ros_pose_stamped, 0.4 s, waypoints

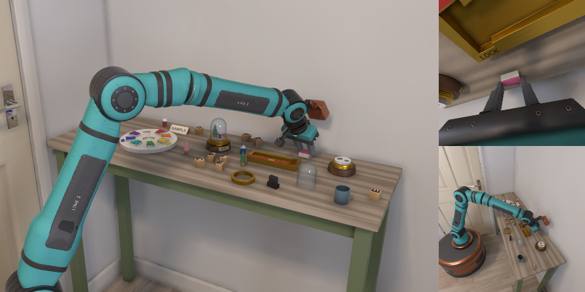R 795 -558 27, 53 -17 -83, 31 95 0, 35. Camera -723 -836 662, 86 34 -38, 37 -93 1
pose: {position: {x: 0.7953, y: -0.5581, z: 0.0272}, orientation: {x: 0.153, y: 0.944, z: -0.044, w: 0.288}}
gripper: {position: 0.0349}

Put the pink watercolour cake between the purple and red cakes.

pose: {position: {x: 0.7937, y: -0.5318, z: 0.1094}, orientation: {x: 0.175, y: 0.941, z: -0.054, w: 0.285}}
gripper: {position: 0.0289}
